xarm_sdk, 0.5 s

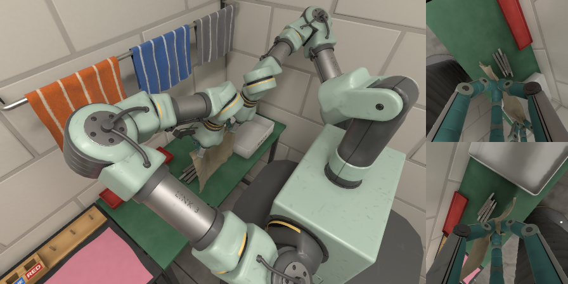R 397 -151 1068, 39 0 -92, -92 0 -39, 1, tips 0 -9 143, 8 4 143, -8 4 143. L 397 16 1095, 38 0 -92, 92 0 38, 0, tips 0 9 143, 5 -3 142, -5 -3 141. Base. Camera 49 362 1625, 45 -53 -72, -78 -62 -3
right.set_servo_cartesian([397.0, -150.6, 1068.5, -157.3, -0.1, -90.0])
right.set_gripper_position(9)
right.move_thumb(0.0, -8.6, 143.1)
right.move_index(7.8, 3.8, 142.9)
right.move_middle(-8.1, 3.8, 142.8)
left.set_servo_cartesian([397.3, 16.2, 1094.9, 157.6, 0.2, 90.2])
left.set_gripper_position(0)
left.move_thumb(0.0, 8.8, 143.3)
left.move_index(5.3, -3.3, 141.8)
left.move_middle(-5.1, -3.4, 141.5)
base.move(0.0, 0.0, 0.0)

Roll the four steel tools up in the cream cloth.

right.set_servo_cartesian([399.7, -131.7, 1082.9, -156.3, 0.2, -90.0])
right.set_gripper_position(162)
right.move_thumb(0.0, 14.1, 127.0)
right.move_index(-21.5, -12.5, 116.4)
right.move_middle(21.5, -12.2, 116.4)
left.set_servo_cartesian([400.2, 35.1, 1108.3, 156.7, 0.1, 90.2])
left.set_gripper_position(159)
left.move_thumb(0.0, -14.4, 127.0)
left.move_index(-21.8, 12.3, 116.8)
left.move_middle(21.2, 12.3, 116.7)
